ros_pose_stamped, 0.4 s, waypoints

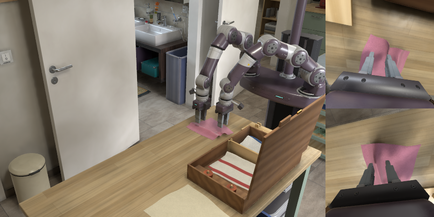R 491 -191 55, 0 0 -100, -100 0 0, 34. L 435 -83 52, 1 -1 -100, 100 0 1, 34. Base. Camera 1706 781 953, -61 -64 -47, -72 69 0
right_pose: {position: {x: 0.4909, y: -0.1915, z: 0.0553}, orientation: {x: -0.707, y: 0.708, z: -0.002, w: 0.001}}
right_gripper: {position: 0.0338}
left_pose: {position: {x: 0.4354, y: -0.0828, z: 0.0523}, orientation: {x: 0.709, y: 0.705, z: 0.002, w: 0.006}}
left_gripper: {position: 0.0338}
base: {forward: 0.0000, left: 0.0000, turn_left: 0.000}

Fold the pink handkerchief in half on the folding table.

right_pose: {position: {x: 0.5261, y: -0.1775, z: 0.0265}, orientation: {x: -0.707, y: 0.707, z: -0.005, w: 0.005}}
right_gripper: {position: 0.0069}
left_pose: {position: {x: 0.4032, y: -0.0729, z: 0.0247}, orientation: {x: 0.709, y: 0.705, z: 0.001, w: 0.005}}
left_gripper: {position: 0.0068}
